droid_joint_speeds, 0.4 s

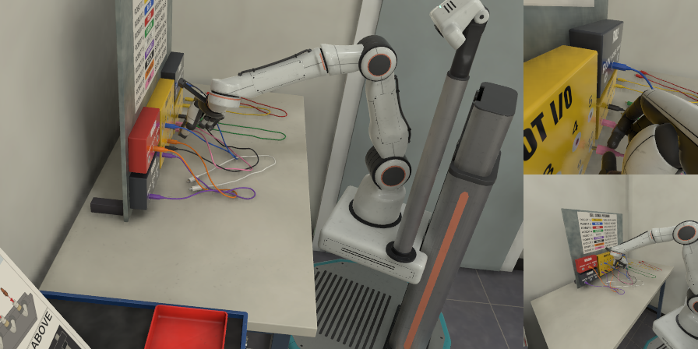R joints -30 13 101 -70 68 117, 681 175 66, 45 16 -88, 34 -94 0, 0, tips 25 52 155, 26 80 157, 9 64 89, -15 62 79, -32 60 72. Torso joints 310. Base. Camera -102 1474 918, 30 -78 -55, -90 -42 11

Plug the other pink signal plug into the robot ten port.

[0.00, 0.04, -0.05, 0.01, 0.00, -0.01, 1.00, 0.001, 0.002, -0.001, 0.002, -0.003, -0.003, 0.000, 0.000, 0.000, 0.000, 0.000, 0.000, 0.000, 0.000, 0.000, 0.000, 0.000, 0.000, 0.000]
